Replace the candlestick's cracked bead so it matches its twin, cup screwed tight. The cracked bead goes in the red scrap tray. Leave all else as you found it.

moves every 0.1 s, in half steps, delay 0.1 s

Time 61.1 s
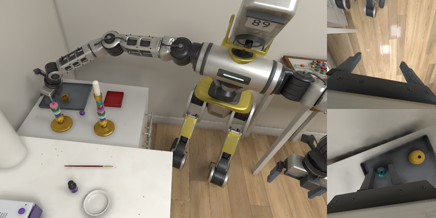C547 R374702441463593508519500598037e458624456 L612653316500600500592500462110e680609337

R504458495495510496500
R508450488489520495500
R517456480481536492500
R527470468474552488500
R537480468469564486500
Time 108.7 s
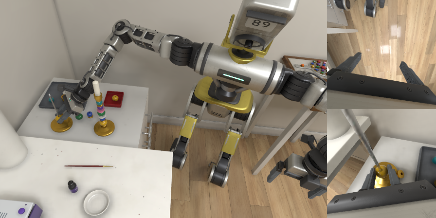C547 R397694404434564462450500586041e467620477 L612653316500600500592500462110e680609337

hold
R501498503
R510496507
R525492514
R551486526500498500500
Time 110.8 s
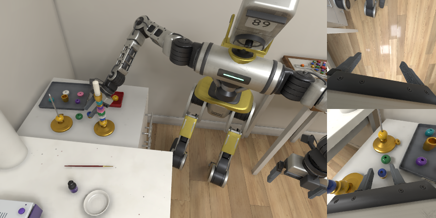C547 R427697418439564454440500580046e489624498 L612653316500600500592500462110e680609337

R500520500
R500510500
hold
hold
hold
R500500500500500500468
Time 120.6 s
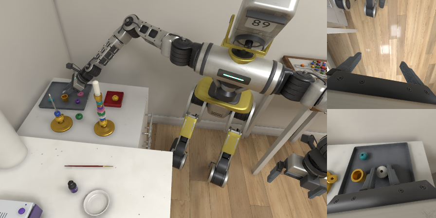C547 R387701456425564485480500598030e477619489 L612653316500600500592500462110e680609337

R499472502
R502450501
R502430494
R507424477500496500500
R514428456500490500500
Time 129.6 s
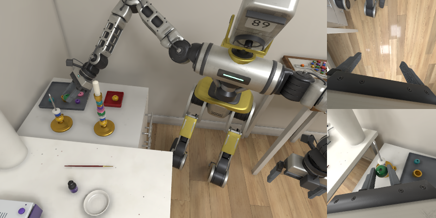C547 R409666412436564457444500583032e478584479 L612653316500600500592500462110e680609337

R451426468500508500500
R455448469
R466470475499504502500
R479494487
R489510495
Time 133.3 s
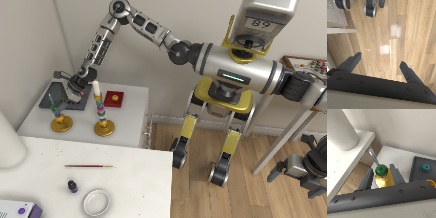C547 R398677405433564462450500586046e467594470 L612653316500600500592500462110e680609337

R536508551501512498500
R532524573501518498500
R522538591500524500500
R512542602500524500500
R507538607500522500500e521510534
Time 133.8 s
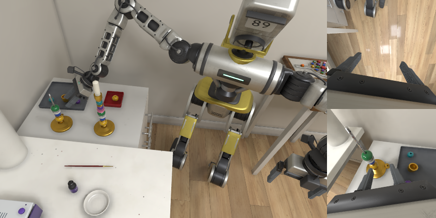C547 R406681421429564470461500592046e472592477 L612653316500600500592500462110e680609337

R500534609500520500500e521512534
R496532606500518500500e520514531
R496534595500516500500
R495538578500512500500
R498538547
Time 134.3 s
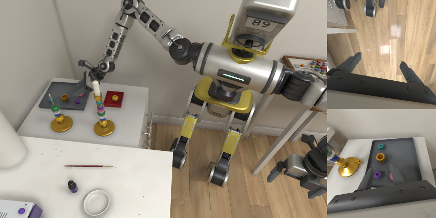C547 R407690448425564483478500597046e477595486 L612653316500600500592500462110e680609337

R500532521503504499500
R501520504
R499508502
R500500500500500500500
hold
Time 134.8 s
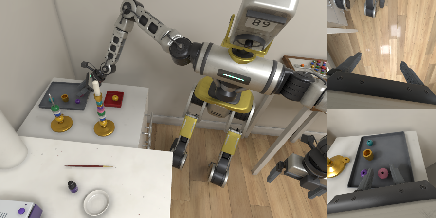C547 R406697455425564486481500598046e476600486 L612653316500600500592500462110e680609337

R500502500
R500510500
R500518500
R500520500
R500518500
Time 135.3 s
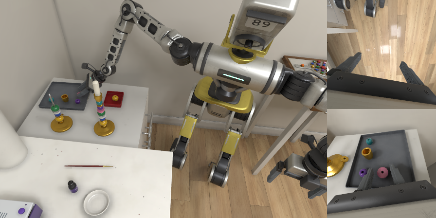C547 R406699455425564486481500598046e476601486 L612653316500600500592500462110e680609337

R501512498
R500504500
hold
hold
R500500500500500500473
hold
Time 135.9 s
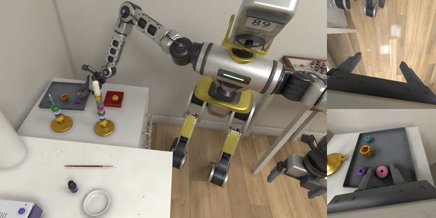C547 R406701455425564486481500598046e474603485 L612653316500600500592500462110e680609337

hold
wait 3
R500490500
R500474500
R500450500
R499432496
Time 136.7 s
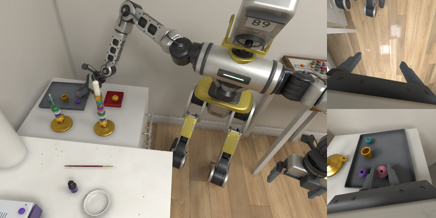C547 R406699455425564486481500598030e475601486 L612653316500600500592500462110e680609337

R496422480500496500500
R492424460500492500500
R489432440500488500500
R487440429499486502500
R486444424497484501500
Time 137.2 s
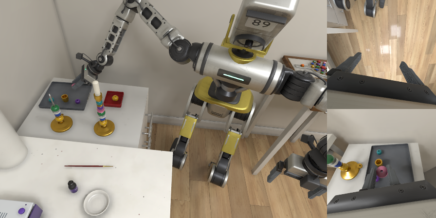C547 R405680447426565482477499597030e480587484 L612653316500600500592500462110e680609337

R486442424498484499500
R486442422500486500500
R486442422500486500500
R486444424500484500500
R488442425500484500500
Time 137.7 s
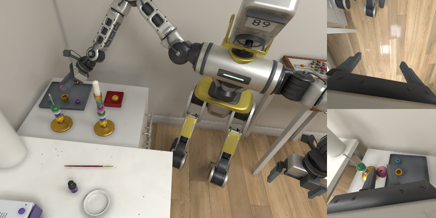C547 R401665427429565472464500593030e478576473 L612653316500600500592500462110e680609337

R488442425499486502500
R488446429499486502500
R489458442498488499500
R492472458498492499500
R495492475500496500500
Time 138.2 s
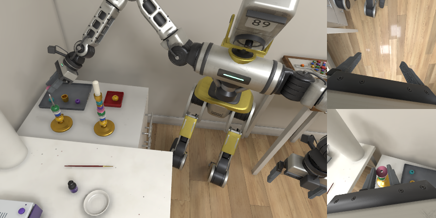C547 R398652409432564464453499588030e478567460 L612653316500600500592500462110e680609337

R497508489
R499512496500498500500
hold
R499500502
hold
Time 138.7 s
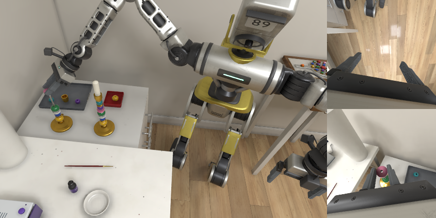C547 R398651404434564461450500586030e477568458 L612653316500600500592500462110e680609337

hold
R500504500
R500510500
R500516500
R500518500
R500512500
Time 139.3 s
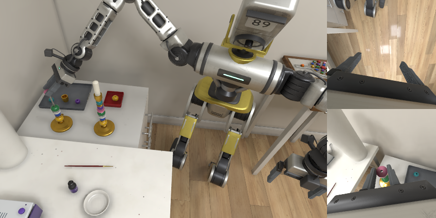C547 R397653405434564462450500586030e476569458 L612653316500600500592500462110e680609337

hold
hold
hold
hold
hold
R500510500
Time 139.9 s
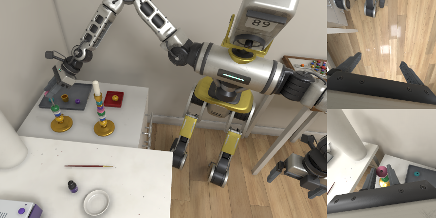C547 R398655404434564461450500586030e475570459 L612653316500600500592500462110e680609337

R500524500
R500546500
R500560500
R500558500e475554521
R500546500e480546517
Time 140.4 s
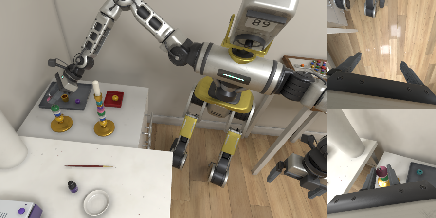C547 R398663404434564461450500586030e471577461 L612653316500600500592500462110e680609337

R499532502
R499522502
R500512500
hold
hold
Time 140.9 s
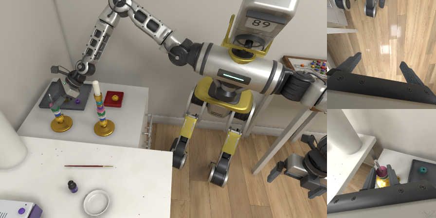C547 R398671404434564461450500586030e468585464 L612653316500600500592500462110e680609337

R500502500500500500516
hold
R500500500
hold
R507496504
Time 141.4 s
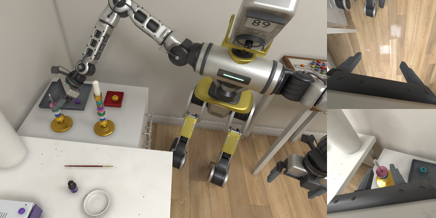C547 R398671405434564462450500586046e468585464 L612653316500600500592500462110e680609337

R517492512
R528496525500504500500
R533506544500508500500
R528524565500512500500
R516544583500518500500
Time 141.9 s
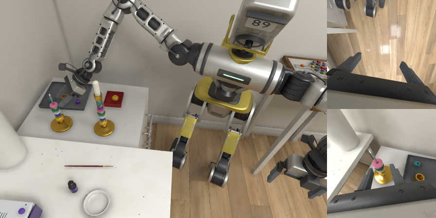C547 R403671410433564463452500588046e471583468 L612653316500600500592500462110e680609337

R509560593500522500500
R508564595500524500500
R508562588500522500500
R506562575500520500500
R502554553500514500500
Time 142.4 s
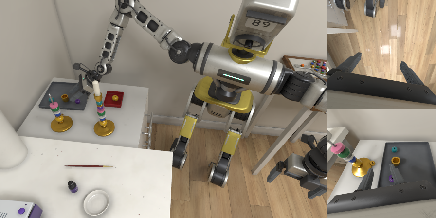C547 R406687435426564477471500596046e472590477 L612653316500600500592500462110e680609337

R502544528
R501530511503502499500
hold
hold
hold
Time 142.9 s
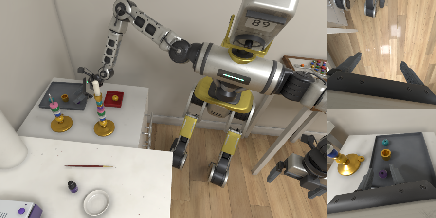C547 R406695440426564481475500597046e470596477 L612653316500600500592500462110e680609337

hold
R500514500
R500528500
R500532500
R500526500
R500514500
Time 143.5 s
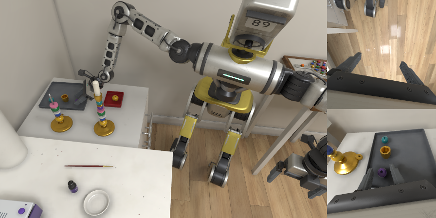C547 R406699441426564481475499597046e468600475 L612653316500600500592500462110e680609337

hold
hold
R500500500500500500467
hold
hold
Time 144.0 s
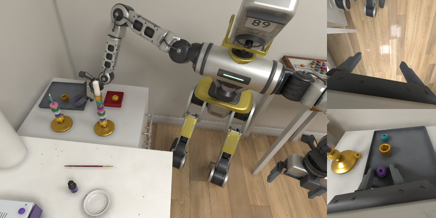C547 R406701441426564481475500597031e468601475 L612653316500600500592500462110e680609337

hold
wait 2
R500488500
R500474500
R500450500
R501430496
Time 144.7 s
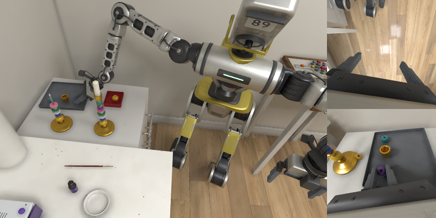C547 R406699441426564482475499597024e469599476 L612653316500600500592500462110e680609337

R497418484500496500500
R492416470498494499500
R489418455498490499500
R486422445500488500500
R483426440500486500500
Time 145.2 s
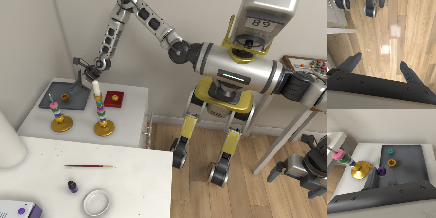C547 R405680436426564479473500596024e475584476 L612653316500600500592500462110e680609337

R484428438500486500500
R484430436499486502500
R483434432499486502500
R482438431500484500500
R483442434500484500500
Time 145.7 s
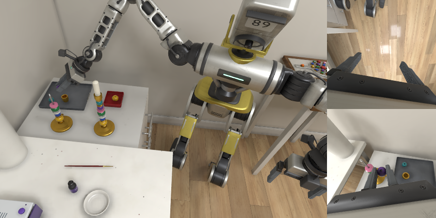C547 R401659418430564469460500591024e478571466 L612653316500600500592500462110e680609337

R486454443500486500500
R490470457498490499500
R493492475
R497510489
hold
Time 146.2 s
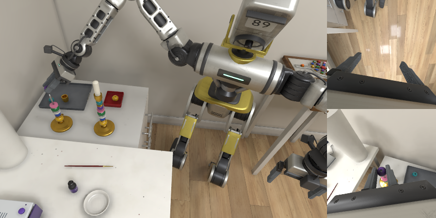C547 R398650405434565462450500587024e478566456 L612653316500600500592500462110e680609337

R500504500
hold
hold
R498504499
R498510499
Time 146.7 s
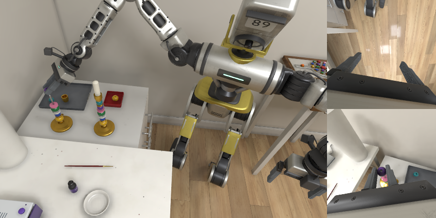C547 R398651404434564462450500587024e477567457 L612653316500600500592500462110e680609337

R498516499
R500518500
R502514501
hold
R498502499
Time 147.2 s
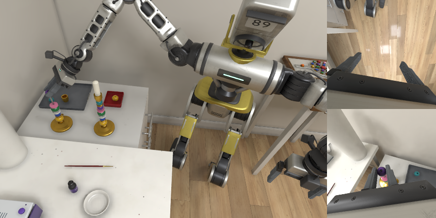C547 R397655404434564462450500587024e476569457 L612653316500600500592500462110e680609337

hold
R500500500
R500508500
R500520500
R500536500
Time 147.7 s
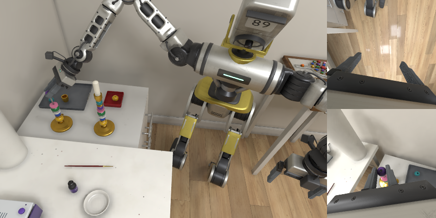C547 R397656404434564462450500587024e475570457 L612653316500600500592500462110e680609337

R500548500
R500546500
R499536502e485534516
R499524502
R500518500
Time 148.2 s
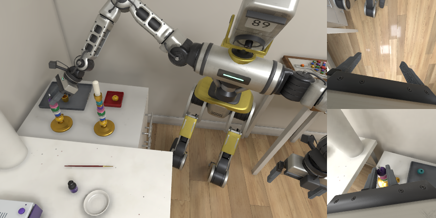C547 R397666404434564462450500587024e470578460 L612653316500600500592500462110e680609337

R500510500
hold
hold
hold
Re499508510
Re500516521
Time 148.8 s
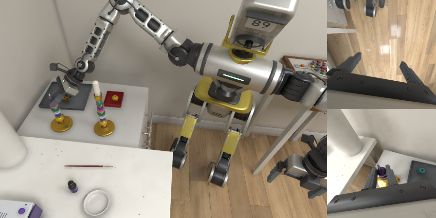C547 R397668404434564462450500587024e469581461 L612653316500600500592500462110e680609337

Re501520525
Re501522525
Re500522527
Re500524527
Re502526528
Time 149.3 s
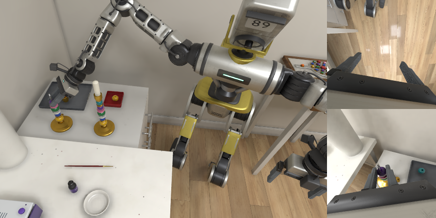C547 R397668404434564462450500587024e469586467 L612653316500600500592500462110e680609337

Re502530526
Re502530526
Re502532526
Re503532524
Re502536521
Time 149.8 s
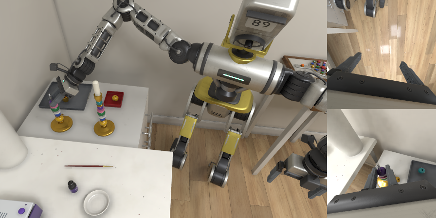C547 R397668404434564462450500587024e470593474 L612653316500600500592500462110e680609337

Re504534522
Re504534520
Re505532518
Re503534516
Re503538516
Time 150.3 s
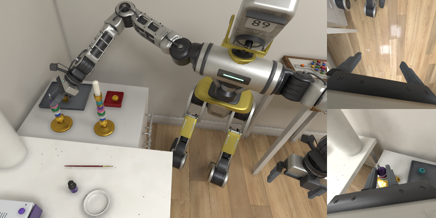C547 R397668404434564462450500587024e471602480 L612653316500600500592500462110e680609337

Re504536514
Re503530509
hold
hold
hold
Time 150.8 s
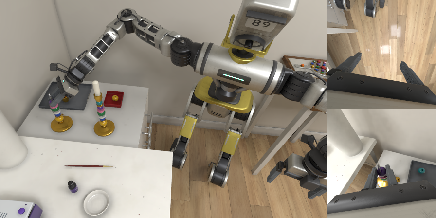C547 R397668404434564462450500587024e472610483 L612653316500600500592500462110e680609337

hold
R500500500500498500511
hold
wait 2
R501500503
R510498507
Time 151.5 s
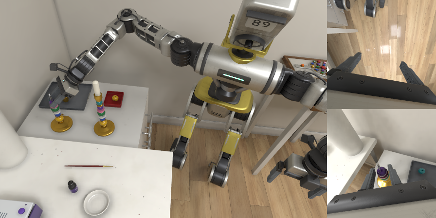C547 R397668404434564461449500586035e472610483 L612653316500600500592500462110e680609337

R523496513500502500500
R536494526502506494500
R541498536504514487500
R529508547508528475500e510494509
R514520548510542461500e492500491
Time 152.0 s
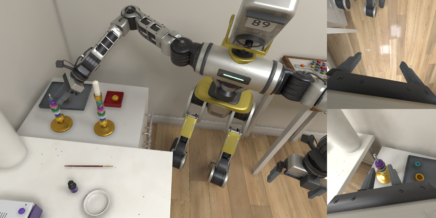C547 R404667410435568466454501589035e476607487 L612653316500600500592500462110e680609337

R505528550509554452500e478508476
R504532549508560448500
R496530541501566450500
R489530530493568456500
R481530519487570462500
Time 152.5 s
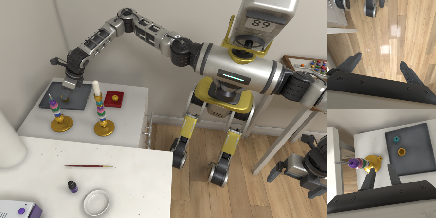C547 R406674422460591497503505600035e470609481 L612653316500600500592500462110e680609337

R475528513481572467500
R471528506478572468500
R470528503478572470500
R468528503479574473500
R468526503479572473500
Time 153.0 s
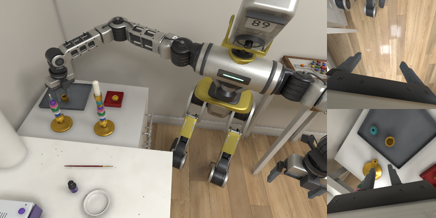C547 R399681425490599496565509575035e463614469 L612653316500600500592500462110e680609337

R471526499481564475500
R474528496483554480500
R485538487490538486500
R496546480496520492500
R503542478499508497500
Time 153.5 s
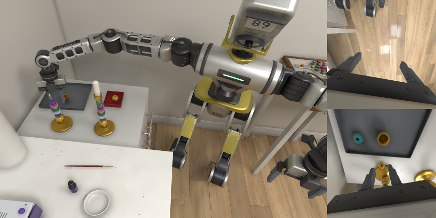C547 R393689424505598481596500530035e458621454 L612653316500600500592500462110e680609337

R503532484
R500518492
hold
R500500500
hold
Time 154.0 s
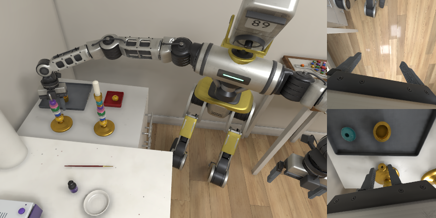C547 R393697420506598480597499526035e457624450 L612653316500600500592500462110e680609337

hold
hold
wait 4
R501508498
R501518496
R502526494
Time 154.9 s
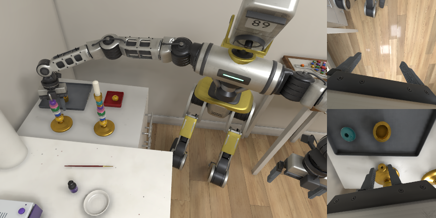C547 R393698420506598480596500526035e457624450 L612653316500600500592500462110e680609337

R502526494
R502522494
R501516496
R501508498
hold
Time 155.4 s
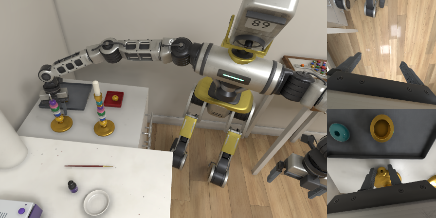C547 R394703419506598480596499526035e457627447 L612653316500600500592500462110e680609337

hold
R500500500500500500478
hold
hold
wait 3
R499488504
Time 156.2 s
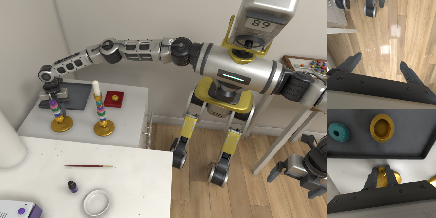C547 R394703419506598480596499526024e457627447 L612653316500600500592500462110e680609337

R498474508
R496448513499498502500
R497428518501494503500
R502412515506480508500
R510408507510466514500
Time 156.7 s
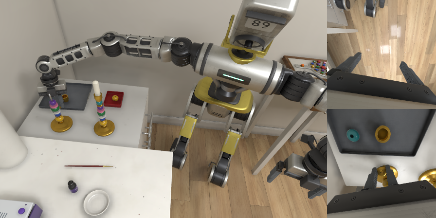C547 R393691422505598481596501530024e457623453 L612653316500600500592500462110e680609337

R515412498515454519500
R517420493516450522500
R518424491516448522500
R518424491516448522500
R514426488516448522500
